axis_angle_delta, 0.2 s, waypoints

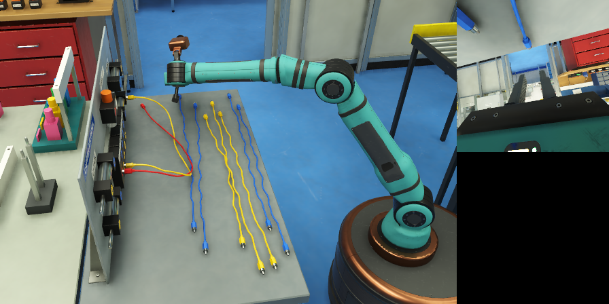R 1003 -322 936, 20 -80 -57, 97 25 0, 27. Camera 617 1256 1803, 9 -79 -61, -99 -11 0

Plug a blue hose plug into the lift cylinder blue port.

position: 0.1 0.0 -1.9; rotation: 0.09 0.11 -0.99 0.5; gripper: 2.7
